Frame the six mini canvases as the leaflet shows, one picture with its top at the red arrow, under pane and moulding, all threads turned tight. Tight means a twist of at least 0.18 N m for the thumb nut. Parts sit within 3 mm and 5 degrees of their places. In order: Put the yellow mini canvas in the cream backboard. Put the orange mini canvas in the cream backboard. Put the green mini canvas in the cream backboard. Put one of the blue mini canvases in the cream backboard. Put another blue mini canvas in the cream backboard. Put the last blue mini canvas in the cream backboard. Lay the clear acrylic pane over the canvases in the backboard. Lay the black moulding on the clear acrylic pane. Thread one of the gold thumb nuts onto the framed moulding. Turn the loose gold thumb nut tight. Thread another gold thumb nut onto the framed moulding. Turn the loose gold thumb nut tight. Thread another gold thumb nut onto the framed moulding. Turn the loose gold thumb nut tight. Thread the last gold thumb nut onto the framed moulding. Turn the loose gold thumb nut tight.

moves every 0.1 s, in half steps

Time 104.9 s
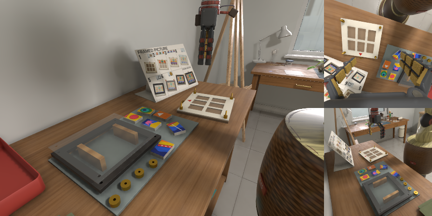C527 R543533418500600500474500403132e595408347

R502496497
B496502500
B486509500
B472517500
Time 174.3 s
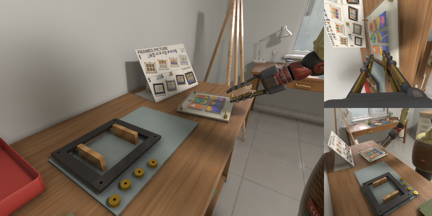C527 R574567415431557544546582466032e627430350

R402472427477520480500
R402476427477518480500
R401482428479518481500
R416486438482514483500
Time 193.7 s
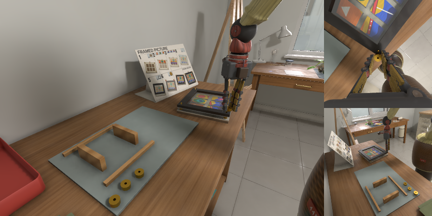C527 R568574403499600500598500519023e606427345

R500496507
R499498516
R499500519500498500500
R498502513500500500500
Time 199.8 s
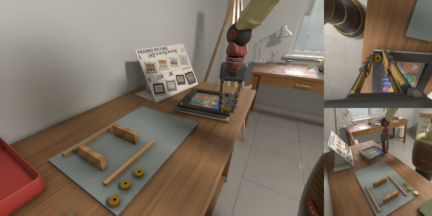C527 R568578407500600500403500523031e604429349

R501496498499372502500
R501496498500374500500
R501496498500374500500
R502498497500372500500
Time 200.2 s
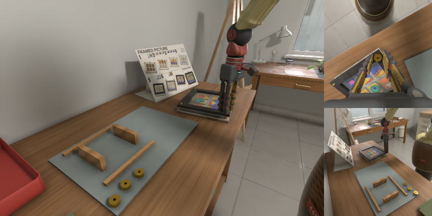C527 R568577407500600500421500439031e604429349

R502498497499372502500
R502496497499372502500
R501496498500372500500
R501496498502372501500
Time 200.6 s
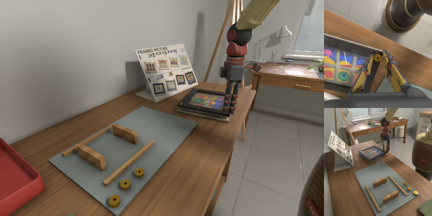C527 R568577407500600500499500400031e604429350

R499498497500372500500
R502496497500374500500
R502496497500374500500
R501496498499372502500
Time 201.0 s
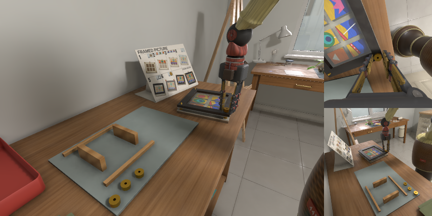C527 R568577406500600500577500437031e604429349

R501496498499372502500
R501496498499380502488
R501496498502422501500
R501496498500468500500
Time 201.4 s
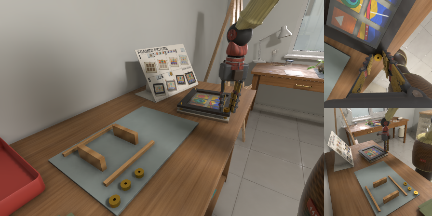C527 R568577407500600500600500509031e604429350

hold
hold
hold
hold
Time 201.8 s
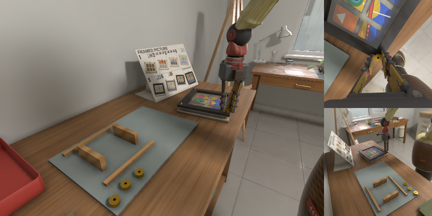C527 R568577407500600499599500511024e604429350

hold
hold
hold
R502496497502550501500
R502498497502600501500
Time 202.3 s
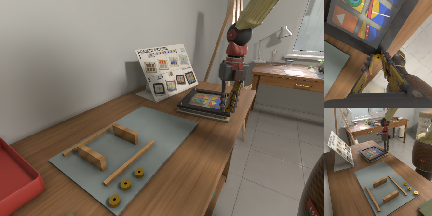C527 R568577407500600500600500500023e604429350

R502498497501626498500
R502498497500626500500
R502498497500628500500
R502498497500628500500
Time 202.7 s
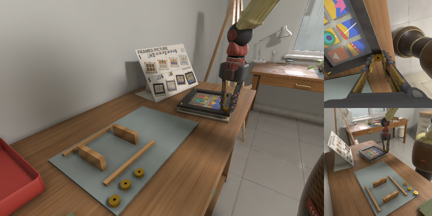C527 R568577407500600500563500422023e604429350

R502498497500628500500
R502498497500628500500
R502498497498628499500
R501498496498628499500
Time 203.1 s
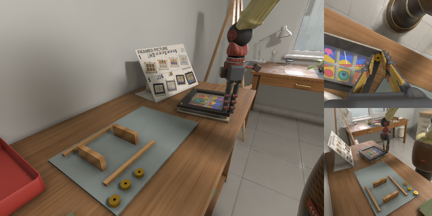C527 R568578407500600500478500402023e604429350

R501498496500628500500
R501498496500628500500
R501498496500628500500
R501498496500628500500
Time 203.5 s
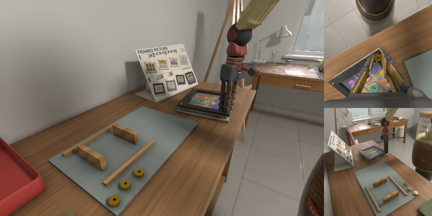C527 R568578407500600500410500456023e604428350

R501498496500628500500
R501498496500628500500
R501498496500628500500
R501498496500628500500
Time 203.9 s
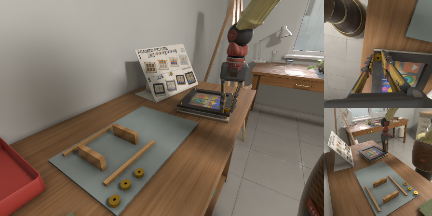C527 R568578407500600500410500543023e604428350

R501498496500628500500
R501498496498628499500
R499498497498628499500
R499498497500628500500
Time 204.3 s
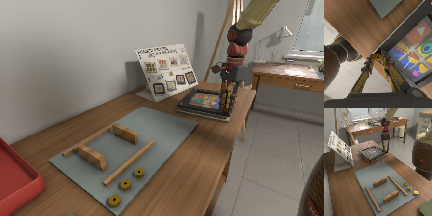C527 R568578407500600500478500597023e604428350

R499498497500626500500
R499498497500618500510
R499498497500578500508
R499498497500532500500
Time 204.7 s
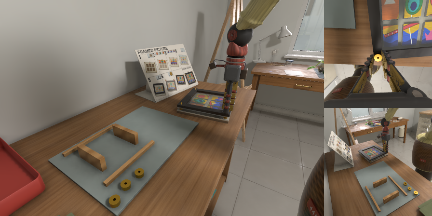C527 R568578407500600500552500586023e604428350

R499498497500506500500
hold
hold
hold
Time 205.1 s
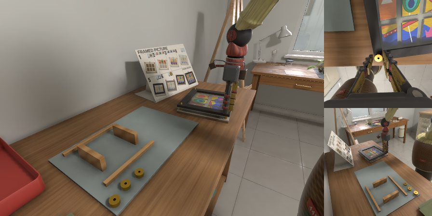C527 R568578406500600500554500584031e603429350

hold
R504496498500450500500
R504496498500400500500
R501496498500374500500
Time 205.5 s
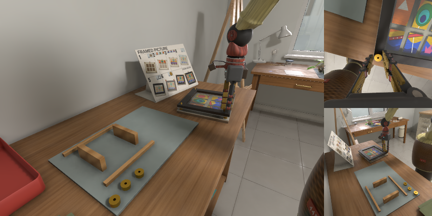C527 R568578407500600500513500599031e604428350

R501496498500372500500
R501496498499372502500
R502496497499372502500
R502496497499372502500
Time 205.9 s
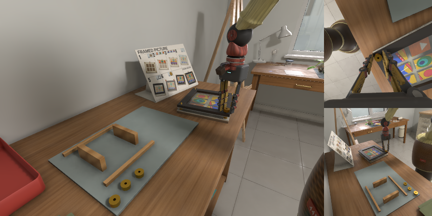C527 R568578407500600500430500572031e604428350

R501496498500372500500
R501496498500374500500
R501498498499374502500
R502498497499372502500
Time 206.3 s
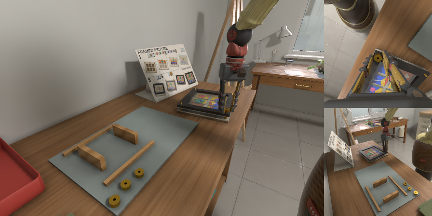C527 R568578407500600500400500491031e603428350

R503496499499372502500
R501496498500372500500
R501496498502372501500
R501498496500372500500
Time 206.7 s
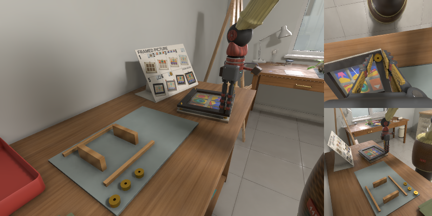C527 R568578407500600500446500416031e603428351

R502496497500372500500
R501496498500372500500
R501496498499374502500
R501498498499374502500
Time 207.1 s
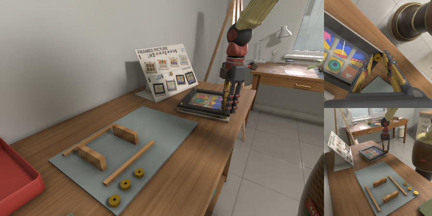C527 R568578407500600500532500405031e603428351

R501498498499372502500
R502496497500372500500
R502496497502372501500
R502496497502372501500
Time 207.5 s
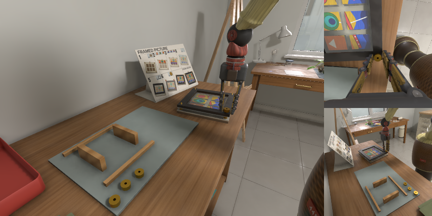C527 R568578406500600500594500466031e603428351

R501496498499380502489
R501496498500422500500
hold
hold
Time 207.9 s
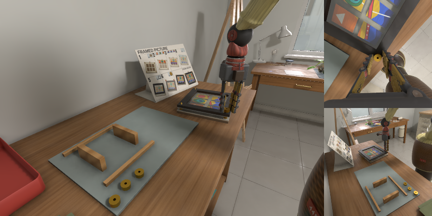C527 R568578407500600500599500511031e603428351

R501496498500500500500
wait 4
R501496498500500500496
hold
hold
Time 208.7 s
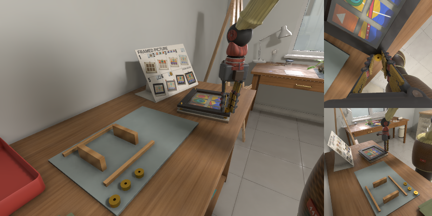C527 R568578407500600500599500511023e603428351

hold
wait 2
R503496499500550500500
R503498499500600500500
R504498498501626498500
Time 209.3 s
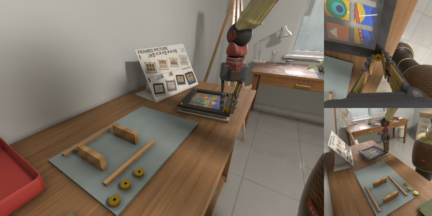C527 R568578407500600499595500468023e603428351

R502498497501628498500
R502498497501628498500
R502498497501628498500
R502498497501628498500
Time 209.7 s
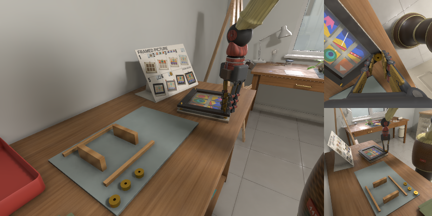C527 R568578407500600500534500406023e603428351

R502498497500628500500
R503498495500628500500
R503498495500628500500
R503498495500628500500
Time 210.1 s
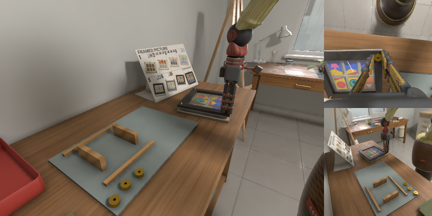C527 R568578407500600500448500415023e603428351

R503498495500628500500
R502498494501628498500
R502498494501628498500
R501498496500628500500
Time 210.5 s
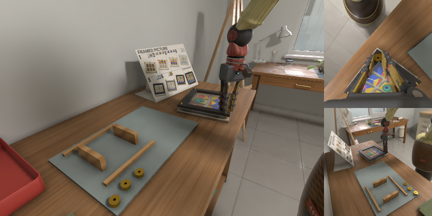C527 R568578407500600501401500488023e603428351

R501498496500628500500
R501498496500628500500
R501498496500628500500
R501498496500628500500
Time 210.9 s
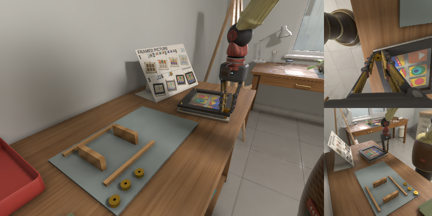C527 R568578407500600500429500570023e603428351

R499498497500628500500
R499498497500628500500
R499498497500628500500
R499498497500628500500
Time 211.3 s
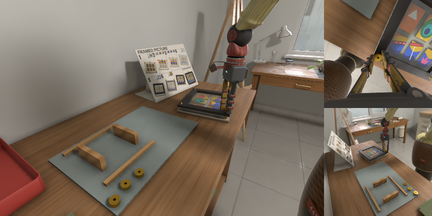C527 R568578407500600500511500599023e603428351

R499498497500620500510
R499498497500578500508
hold
hold
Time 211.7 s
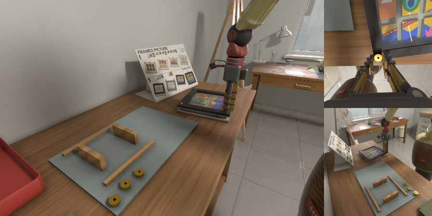C527 R568578406500600499554501584027e603428351

hold
R503496499502500501500
hold
Re499512494
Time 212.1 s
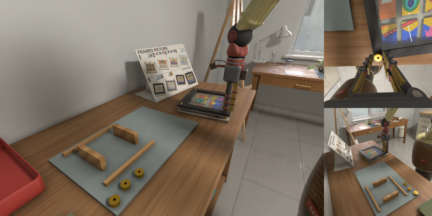C527 R568578407500600500554500584031e603428351

hold
R499496497
hold
R501496498500492500500
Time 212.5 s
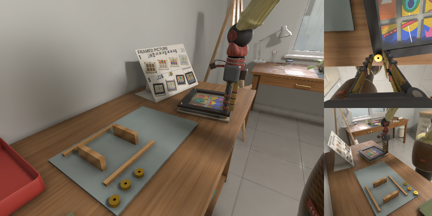C527 R568578407500600500554500584031e604428350

R501496498500450500500
R501496498500404500500
R501496496500378500500
R502496497500374500500
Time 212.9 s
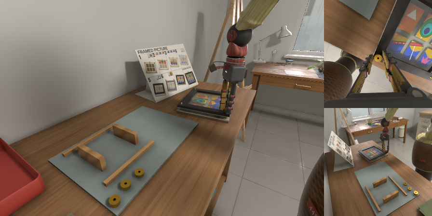C527 R568578407500600500491500600031e603428350

R502496497500372500500
R501498498500372500500
R501498498499372502500
R501496498499372502500
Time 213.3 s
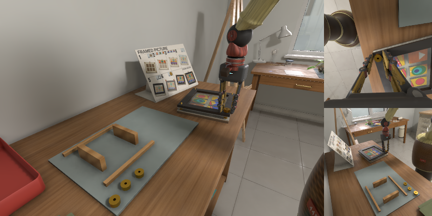C527 R568578407500600500416500554031e603428351

R501496498500372500500
R502496497500372500500
R502498497500374500500
R501496498499374502500
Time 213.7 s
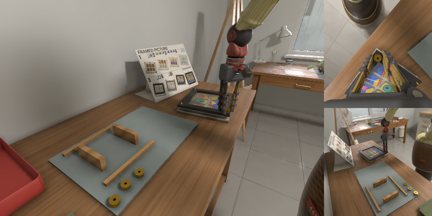C527 R568578406500600500405500469031e603428351

R501496498500372500500
R501496498500372500500
R502498497500372500500
R501498498499372502500
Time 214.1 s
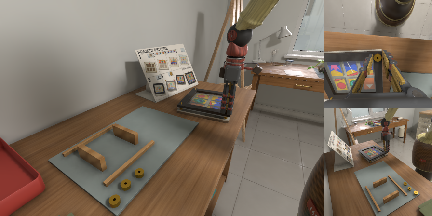C527 R568578406500600500466500406031e603428351

R501496498499372502500
R501496498500372500500
R502496497500372500500
R502496497500374500500
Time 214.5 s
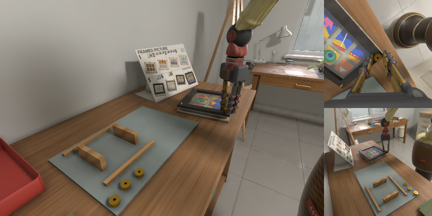C527 R568578407500600500552500415031e603428351

R501496498499374502500
R501496498501372503500
R501498498501372503500
R502496497500380500489
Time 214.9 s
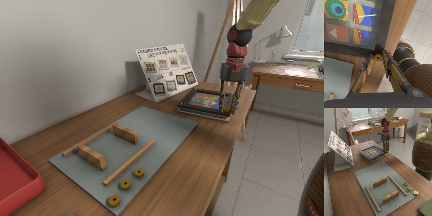C527 R568578407500600500599500487031e603428351

R501496498500422500500
R499496497500468500500
hold
hold
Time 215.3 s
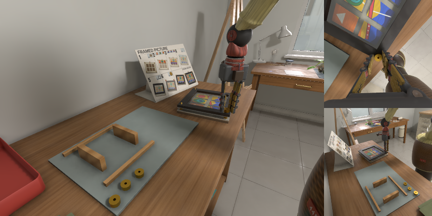C527 R568578407500600500599500511025e603428351

hold
hold
hold
R501496498500500500495
hold
